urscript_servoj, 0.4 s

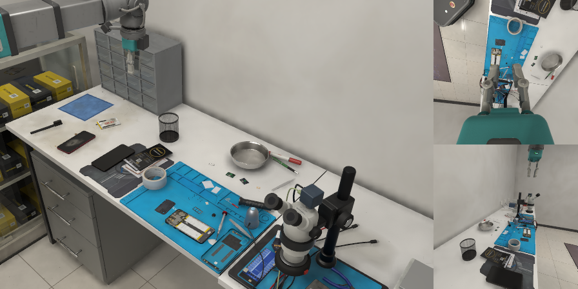R joints -38 94 94 4 -91 68, 568 424 472, -5 4 -100, 49 87 1, 19. Torso joints 919. Camera 683 -737 1016, 9 81 -58, 100 -9 3
servoj([-0.6646, 0.094, 0.094, 0.0637, -1.5815, 1.1797])
rq_move(184)
set_torso([0.919])

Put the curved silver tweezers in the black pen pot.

servoj([-0.5261, 0.115, 0.115, 0.0826, -1.5949, 1.2120])
